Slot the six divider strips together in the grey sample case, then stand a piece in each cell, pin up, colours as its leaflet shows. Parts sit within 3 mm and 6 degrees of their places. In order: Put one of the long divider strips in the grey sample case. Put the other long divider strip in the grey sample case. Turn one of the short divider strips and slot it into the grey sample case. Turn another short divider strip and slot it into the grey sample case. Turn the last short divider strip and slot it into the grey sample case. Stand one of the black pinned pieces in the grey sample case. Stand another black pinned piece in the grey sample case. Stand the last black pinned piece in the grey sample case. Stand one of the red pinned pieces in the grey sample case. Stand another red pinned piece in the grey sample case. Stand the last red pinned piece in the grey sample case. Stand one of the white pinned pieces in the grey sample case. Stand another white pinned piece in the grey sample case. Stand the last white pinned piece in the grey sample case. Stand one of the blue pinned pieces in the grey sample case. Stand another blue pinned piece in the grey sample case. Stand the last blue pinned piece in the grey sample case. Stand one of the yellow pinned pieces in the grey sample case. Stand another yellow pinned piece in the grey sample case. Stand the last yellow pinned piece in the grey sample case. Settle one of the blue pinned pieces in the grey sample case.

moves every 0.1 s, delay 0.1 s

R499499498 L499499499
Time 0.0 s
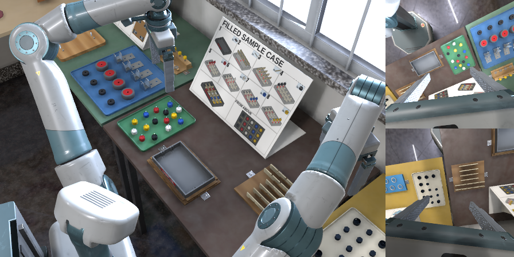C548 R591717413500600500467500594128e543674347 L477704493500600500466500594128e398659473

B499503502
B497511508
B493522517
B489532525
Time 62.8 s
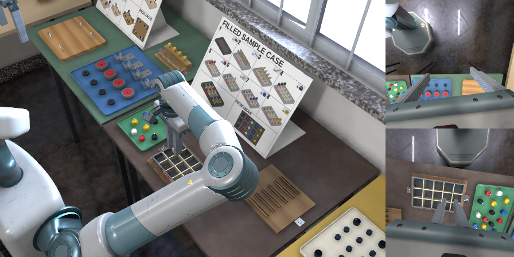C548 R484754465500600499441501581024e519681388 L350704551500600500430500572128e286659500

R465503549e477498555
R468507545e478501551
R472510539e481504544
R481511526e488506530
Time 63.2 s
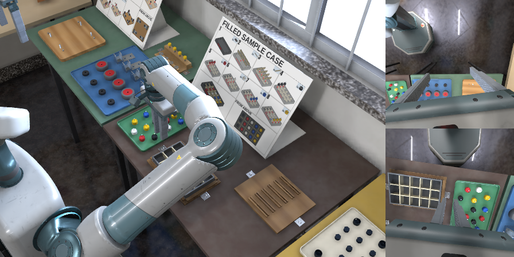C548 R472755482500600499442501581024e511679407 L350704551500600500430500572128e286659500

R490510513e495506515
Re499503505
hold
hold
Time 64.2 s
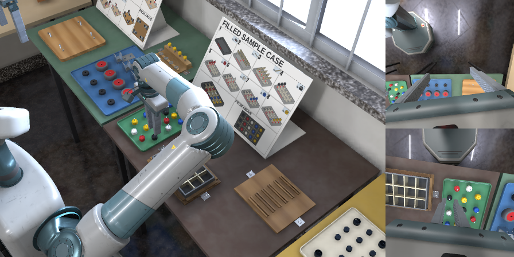C548 R467759489500600500441500581024e508681415 L350704551500600500430500572128e286659500

hold
R500505498
R500511497500499500500
R501513497
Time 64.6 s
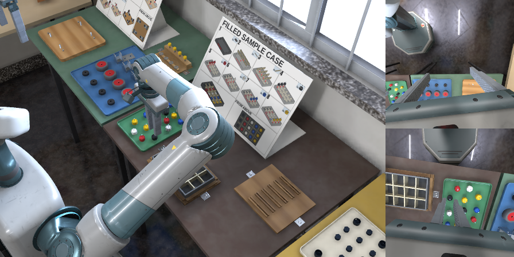C548 R468760488500600500441500581024e508681415 L350704551500600500430500572128e286659500

R501510498
hold
hold
R500500499
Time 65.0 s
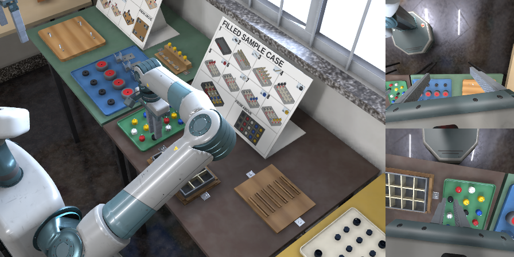C548 R468764488500600500441500581024e509683415 L350704551500600500430500572128e286659500

hold
hold
R500499499500500500476
hold
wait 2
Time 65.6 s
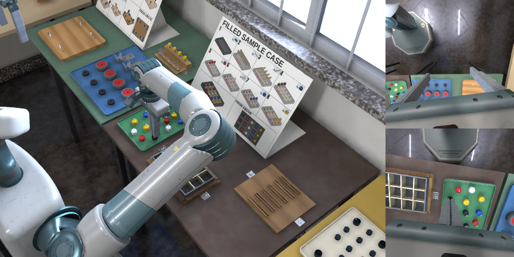C548 R468764488500600500441500581002e509683415 L350704551500600500430500572128e286659500

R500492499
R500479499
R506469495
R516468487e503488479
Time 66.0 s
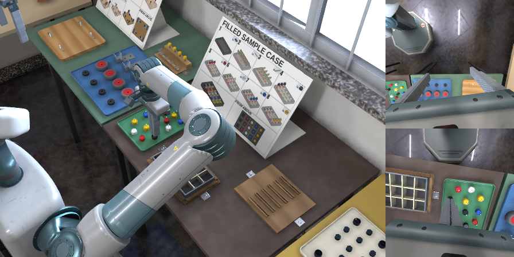C548 R468762488500600500441500581002e509682415 L350704551500600500430500572128e286659500

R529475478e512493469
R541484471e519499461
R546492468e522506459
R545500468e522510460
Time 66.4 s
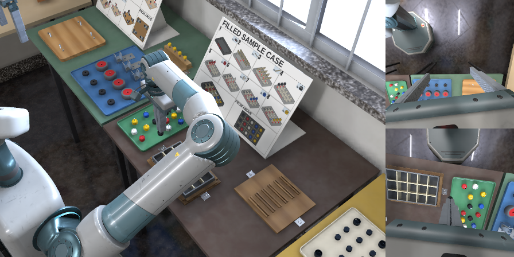C548 R476753483500600500441500581002e512679406 L350704550500600500430500572128e286659500

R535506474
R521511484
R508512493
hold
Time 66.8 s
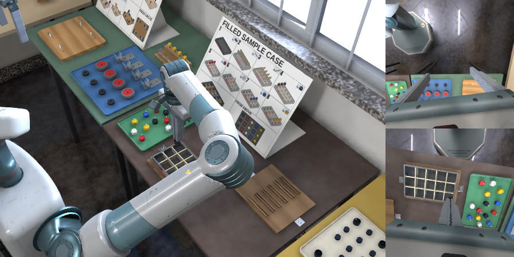C548 R488754474500600500441500581002e519683394 L350703550500600500430500572128e286660500

R500503499
hold
hold
R500509499
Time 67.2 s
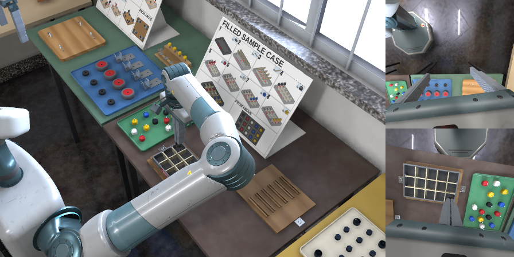C548 R489756474500600500441500581002e519684394 L350704551500600500430500572128e286660500

R500517499501501500500
R500519498
R501514499
hold
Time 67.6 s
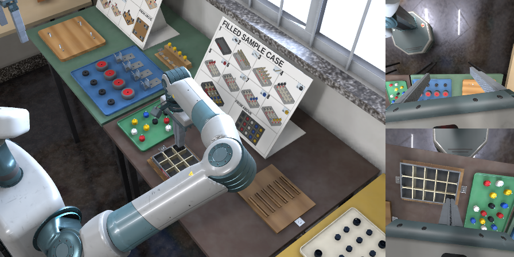C548 R489760474500600500441500581002e520686395 L350704551500600500430500572128e286660500

R500502499
hold
hold
R500499499500500500522
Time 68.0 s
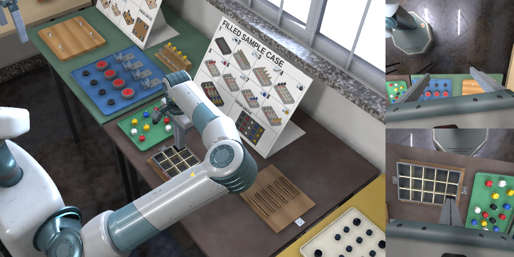C548 R489762473500600500441500581002e520687395 L350704551500600500430500572128e286660500

hold
hold
hold
R500496499
R500489499
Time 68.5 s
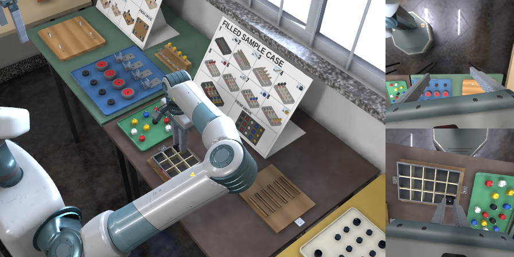C548 R489762473500600500441500581024e520687395 L350704551500600500430500572128e286660500

R495483506e493490506
R486481519e486488520
R476484534e480489537
R469489545e475492549
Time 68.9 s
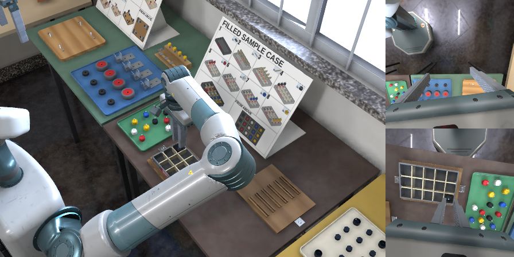C548 R487758476500600500441500581024e518684397 L350703550500600500430500572128e286659500

R465493552e471496555
R463498554e468499557
R464502552e468504555
R467507548e470507550
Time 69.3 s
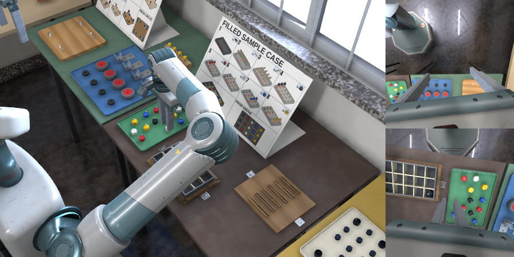C548 R477755492500600499441500581024e509682414 L350704551500600500430500572128e286660500

R474509537e477508539
R485510522
R494508508
hold
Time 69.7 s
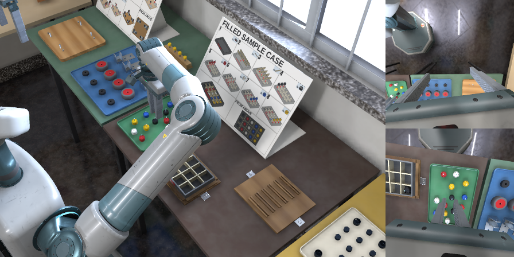C548 R467758506500600499441501581024e501684428 L350704551500600500430500572128e286659500

hold
hold
hold
R499505499500499500500
